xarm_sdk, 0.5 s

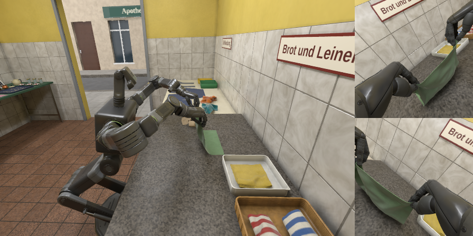R 519 -118 187, 33 23 -92, 90 21 38, 0, tips 12 45 123, 21 47 125, 6 54 128, -13 47 121, -28 49 109. L 518 111 182, 28 -30 -91, -84 39 -38, 0, tips 13 -43 124, 22 -49 125, 8 -51 127, -12 -47 122, -28 -49 109. Base. Camera 381 -968 604, 1 91 -41, 100 -3 -3
right.set_servo_cartesian([518.9, -118.3, 187.1, 157.6, -8.0, 106.2])
right.set_gripper_position(0)
right.move_thumb(11.5, 44.6, 123.1)
right.move_index(21.4, 47.1, 124.6)
right.move_middle(6.1, 53.8, 127.6)
right.move_ring(-12.6, 47.0, 121.4)
right.move_little(-28.0, 49.1, 109.5)
left.set_servo_cartesian([517.7, 111.3, 182.0, -157.4, -8.2, -118.0])
left.set_gripper_position(0)
left.move_thumb(13.4, -43.4, 123.6)
left.move_index(21.8, -48.6, 125.1)
left.move_middle(7.8, -50.8, 127.1)
left.move_ring(-12.5, -47.2, 121.8)
left.move_little(-28.0, -48.7, 108.8)
base.move(0.0, 0.0, 0.0)

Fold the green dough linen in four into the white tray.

right.set_servo_cartesian([502.1, -118.9, 168.0, 158.3, -7.6, 106.0])
right.set_gripper_position(2)
right.move_thumb(19.8, 76.6, 105.3)
right.move_index(18.4, 28.7, 114.8)
right.move_middle(5.0, 38.0, 119.3)
right.move_ring(-12.6, 47.5, 121.3)
right.move_little(-27.5, 49.5, 109.4)
left.set_servo_cartesian([501.9, 111.1, 163.1, -158.2, -8.0, -117.9])
left.move_thumb(20.1, -75.8, 105.4)
left.move_index(19.0, -30.3, 115.6)
left.move_middle(4.7, -37.0, 119.4)
left.move_ring(-12.5, -47.1, 121.8)
left.move_little(-27.9, -48.6, 108.7)
base.move(0.0, -0.1, 0.0)
